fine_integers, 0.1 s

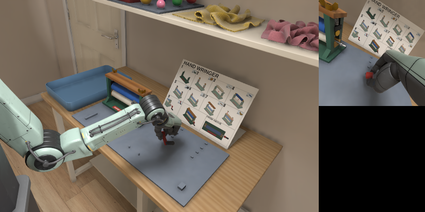R 200 -566 74, 13 5 -99, 39 -92 0, 0, tips 20 43 147, 22 69 149, 8 54 76, -14 52 68. Base. Camera -455 -267 713, 77 -32 -56, -34 -94 6
20042,-56578,7422,-30463,-6178,-2086,0,1992,4287,14695,2229,6853,14900,837,5375,7587,-1418,5158,6780,0,0,0

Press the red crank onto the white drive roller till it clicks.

22971,-56971,7664,-29880,-5914,-4492,0,2662,7400,13287,2767,3666,13321,834,5306,7633,-1371,5108,6773,-4,0,1
